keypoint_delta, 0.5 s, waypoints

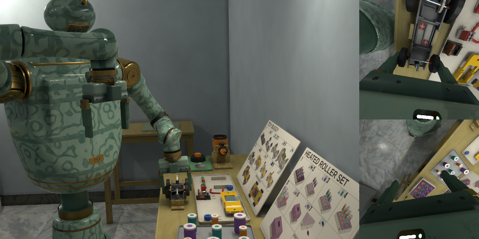R -194 182 941, 0 100 0, 63 0 78, 110. L -30 509 1350, 9 100 0, 100 -9 2, 91. Base. Camera 569, -1 17 98, 100 4 0

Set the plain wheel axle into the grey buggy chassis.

R500500500 L509509500480507500489493500 B500500500
